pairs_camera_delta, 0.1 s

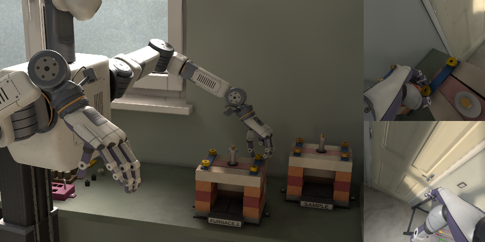R -139 105 1016, -1 95 30, 91 13 -39, 96, tips 15 -12 123, 21 106 124, 4 106 125, -13 107 122, -28 104 102. L 274 121 1930, -1 95 30, -86 -16 48, 29, tips 15 -25 125, 23 -69 125, 7 -69 125, -10 -39 64, -22 -39 59. Base. Camera 896, 0 -95 -30

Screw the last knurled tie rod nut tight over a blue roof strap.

R: position x=+0 y=+0 z=+0 thumb thumb_x=+0 thumb_y=+0 thumb_z=+0 | L: position x=-1 y=+0 z=-1 rotation rx=+0.1 ry=-13.4 rz=-4.2 grip=-1 thumb thumb_x=+0 thumb_y=+0 thumb_z=+0 index index_x=+0 index_y=+0 index_z=+0 middle middle_x=+0 middle_y=+0 middle_z=+0 ring ring_x=+0 ring_y=-1 ring_z=+1 little little_x=+0 little_y=+0 little_z=+0 | base forward=+0 left=+0 turn_left=+0.0
